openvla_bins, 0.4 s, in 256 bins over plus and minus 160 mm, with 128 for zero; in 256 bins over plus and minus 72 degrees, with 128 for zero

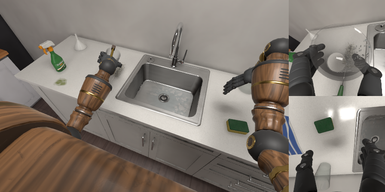R 464 -14 678, 0 63 78, -93 -29 24, 126, tips 0 -75 145, 23 74 147, 0 74 147, -23 74 147. L -205 -219 873, -16 -38 91, 90 32 29, 76, tips 0 51 145, 23 -39 147, 0 -43 147, -23 -43 147. Camera 724, 0 -63 -78

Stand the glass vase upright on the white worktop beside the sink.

128 128 128 128 128 128 255 128 128 128 128 128 128 128 128 128 128 128 128 80 117 135 122 136 100 124 128 128 128 128 128 128 128 128 128 128 128 128
